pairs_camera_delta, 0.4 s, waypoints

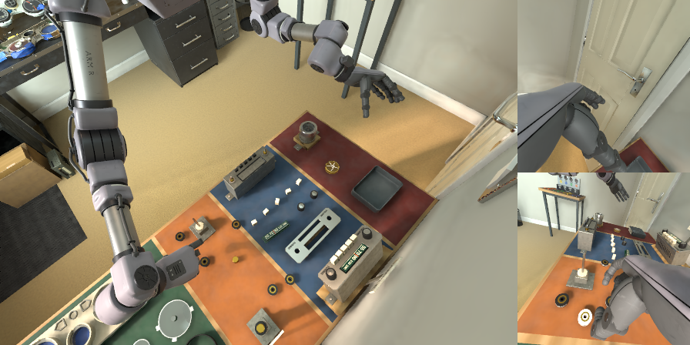R -201 225 711, -12 20 97, 88 -43 19, 24, tips 15 20 109, 23 74 110, 5 43 75, -11 40 66, -27 37 59. L 360 -195 755, 43 90 12, -88 44 -16, 96, tips 15 12 123, 26 -105 124, 5 -106 125, -16 -106 122, -40 -102 103. Base. Camera 778, -8 -49 -87

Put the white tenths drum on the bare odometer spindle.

R: position x=-1 y=+9 z=+21 rotation rx=-7.0 ry=-8.4 rz=-26.6 thumb thumb_x=+0 thumb_y=+0 thumb_z=+0 index index_x=+0 index_y=+0 index_z=+0 middle middle_x=+0 middle_y=+0 middle_z=+0 ring ring_x=+0 ring_y=+0 ring_z=+0 little little_x=+0 little_y=+0 little_z=+0 | L: position x=+0 y=+0 z=+0
